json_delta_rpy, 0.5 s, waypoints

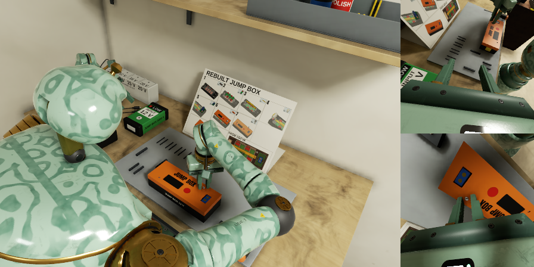R 451 -23 83, 0 -1 -100, -82 57 -1, 16. L 454 401 201, 25 -77 -58, -95 -30 0, 54. Base. Camera -56 -440 804, 59 52 -61, 69 -72 5

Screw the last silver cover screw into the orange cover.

{"right": {"position": {"x": -7.3, "y": -20.9, "z": 17.4}, "rotation": {"roll": -0.3, "pitch": 0.4, "yaw": 25.6}, "grip": 0.20}, "left": {"position": {"x": 0.0, "y": 0.0, "z": 0.1}}, "base": {"forward": 0.1, "left": 0.0, "turn_left": 0.0}}
